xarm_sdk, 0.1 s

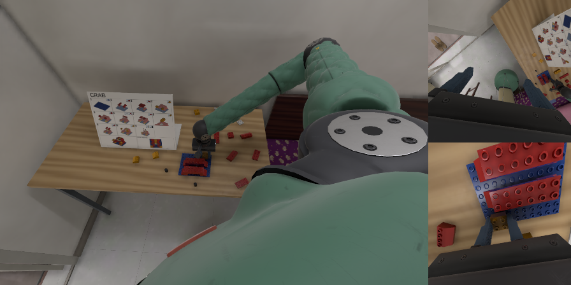R 522 -319 748, -1 -1 -100, 68 73 -1, 30. L 732 324 1315, 0 0 -100, 0 -100 0, 110. Head -39 54. Camera 116 -45 1552, 45 -37 -82, -63 -78 0
right.set_servo_cartesian([522.4, -319.1, 747.8, -179.3, 0.1, 137.0])
right.set_gripper_position(234)
left.set_servo_cartesian([731.8, 323.9, 1315.4, -180.0, 0.1, 0.0])
left.set_gripper_position(850)
head.move(-39.1, 54.4)

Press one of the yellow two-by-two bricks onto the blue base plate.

right.set_servo_cartesian([522.1, -318.7, 738.4, -180.0, -0.2, 137.0])
right.set_gripper_position(5)
left.set_servo_cartesian([733.2, 323.7, 1314.8, -179.9, 0.1, 0.0])
head.move(-39.0, 54.4)
